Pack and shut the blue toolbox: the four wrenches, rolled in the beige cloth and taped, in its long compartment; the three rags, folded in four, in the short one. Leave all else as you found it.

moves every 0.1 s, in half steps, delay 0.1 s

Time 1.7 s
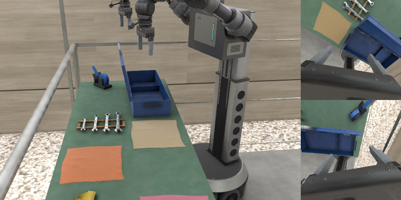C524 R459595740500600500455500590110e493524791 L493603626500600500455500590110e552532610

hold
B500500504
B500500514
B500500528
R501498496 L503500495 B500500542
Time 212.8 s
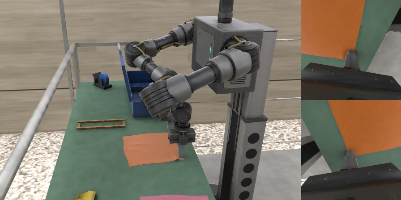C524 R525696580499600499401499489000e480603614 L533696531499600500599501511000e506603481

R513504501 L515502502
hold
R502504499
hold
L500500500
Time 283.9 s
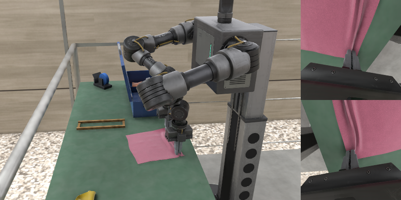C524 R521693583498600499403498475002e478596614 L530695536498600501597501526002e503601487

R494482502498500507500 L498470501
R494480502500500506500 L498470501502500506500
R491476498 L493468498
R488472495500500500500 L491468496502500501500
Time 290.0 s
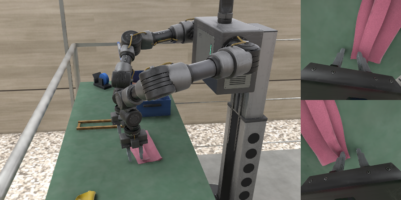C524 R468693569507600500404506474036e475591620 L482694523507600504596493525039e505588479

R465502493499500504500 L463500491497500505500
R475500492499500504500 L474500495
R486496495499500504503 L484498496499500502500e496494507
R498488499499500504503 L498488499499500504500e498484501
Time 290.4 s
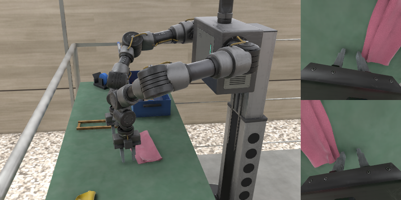C524 R461694567504600500403504474036e477591617 L475694521504600502597495525034e503588481

R507476502499500504504 L506474500499500504503
R514460505 L515460502
R519448503501500502500 L519448503501498502505
R519444503501500502500 L521446503501500502500
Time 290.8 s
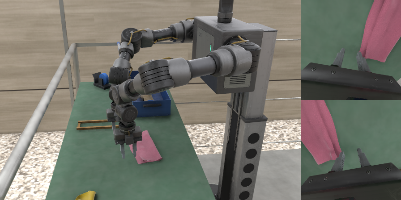C524 R463687568501600499403501474040e475587619 L477687521502600502597498526039e504583480

R519446501 L519446501501500502500
R517454502501500502500e494460510 L516454504501500502500
R513466503e498470507 L513466503
R507482502500500500500e501482502 L507480502
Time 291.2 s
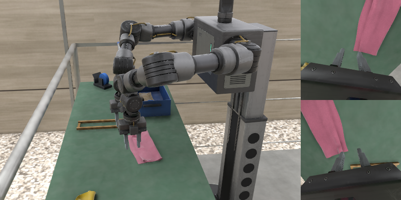C524 R467677568500600499403499474040e474579622 L481677522500600502597500526039e506576476

R502494501e497494505
Re499500502
hold
R502502499500500500496 L502502501500500500497
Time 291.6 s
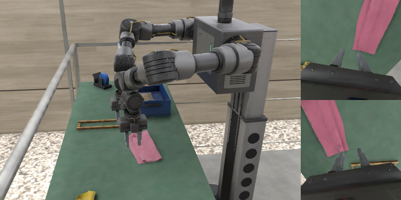C524 R467675568500600499403500474040e474576622 L481675522500600502597499526039e507574475

R513508503 L514508505
R525520508500498500493 L525520510500500500489
R537530513 L538530517500498500500
R544538517500498500493 L545538521498498501493
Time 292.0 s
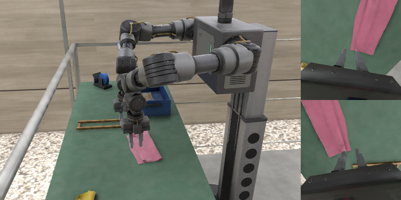C524 R471678569500600499404500474028e474578623 L485678523500600502597499526028e507576475

R548540518 L550540524e491526513
R548542518500498500495 L550542524498498501496
R542540518 L544540519
R535538515 L535536515
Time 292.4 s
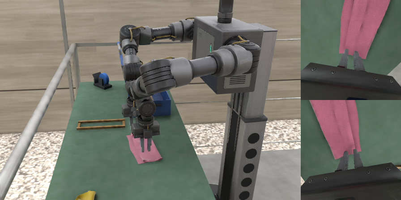C524 R481687573500600499404499472016e473584625 L495687528500600500596500527017e505583478

R521530509502500499500 L523530510
R511526503e504516493 L512524505
R504520499e503508495 L504520501
R502518499 L500518500500500500503
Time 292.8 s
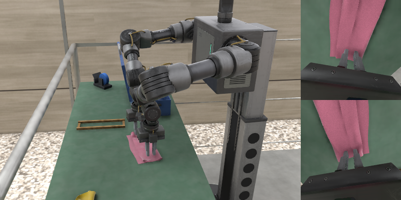C524 R485693575500600500404500472016e474590624 L499693530500600500596500528017e505589479

R500516500 L500516500
R500512500 L498512501500500500497
hold
R500506500 L500508500
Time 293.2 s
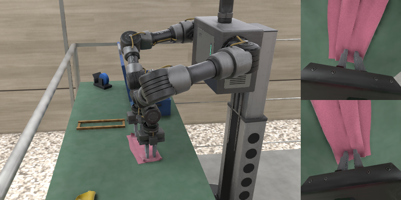C524 R485696575500600500404500472016e474592624 L499696530499600500596500528020e505591480

R498506501499500498497
R500506500499500498503 L500508500499500498504
R498506501 L498508499
R498506501500500500511 L496508499502500499507
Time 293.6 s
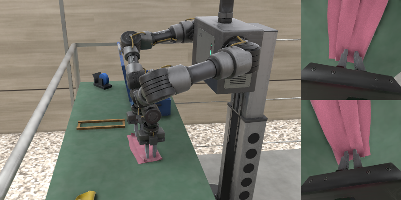C524 R485696575500600500404500472014e474592624 L499696530499600500596501528020e504591480

R496506499 L493508498502500499500
R493506498501500498518 L491508496499500498510
R491506498 L488508495
R489506499500500500525 L491508496501500498510
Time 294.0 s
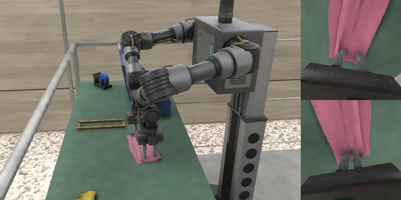C524 R484696574500600500404500472018e474592624 L498696530500600500596500528035e504591480

R489506497 L488508495
R489506497500500500507 L488508495500500500509
R491506496 L488508495
R491506498499500498506 L491508496499500498508
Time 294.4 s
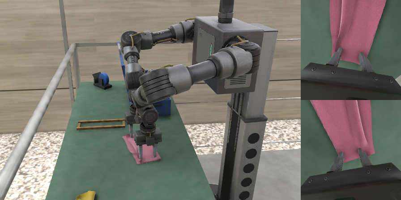C524 R483696574499600500404499472045e474592623 L496696529499600500596501528052e505591480

R489506499 L488508495
R489506499499500498503 L490508494499500498504
L493508496
R496506499 L493508498
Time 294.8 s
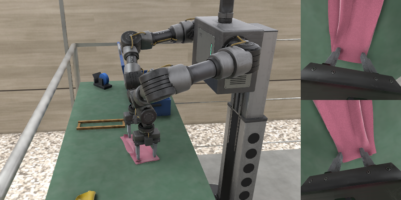C524 R481696574500600499404500472053e474592624 L494696529499600500596501528062e504591480

R496506499 L495508497
R496506499
R496504499 L497506497
R496504499502500499503 L495506497502500499504
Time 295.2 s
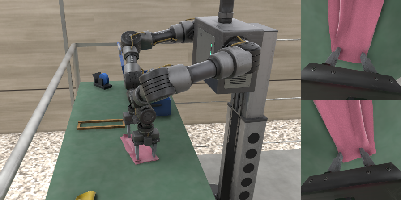C524 R481696573500600499404500472053e474592624 L494696529499600500596501528063e504591480

R491500498 L490502494
R486496495499500498504 L486498493
R484492494 L484492494
R484486496500500500500 L486486495
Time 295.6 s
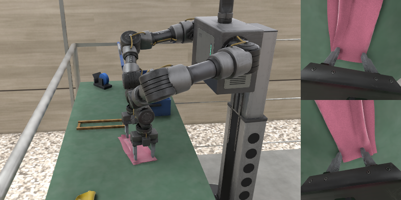C524 R479695573500600500404500472058e474592623 L492695528499600501596500528066e505591479

R489474497 L489476497e497476503
R491464498 L491466498500500500504
R491456498 L491454498
R493452498 L491450498
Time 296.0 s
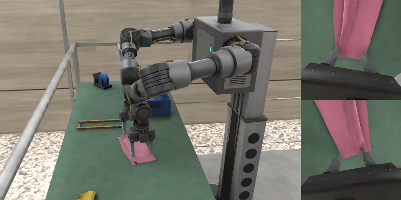C524 R476689572500600500404500472058e474588624 L489689527500600501596500528069e504586479

R493456498e498460501 L494456500
R494466500 L495466497500500500497
R498480501 L498480499
hold
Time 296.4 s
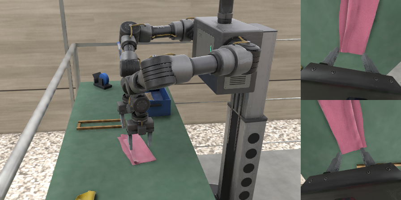C524 R475681572500600500404500472058e473580624 L488681526499600501596500528070e505579478

hold
hold
hold
hold
R502508501500498500495 L502510501498498501494
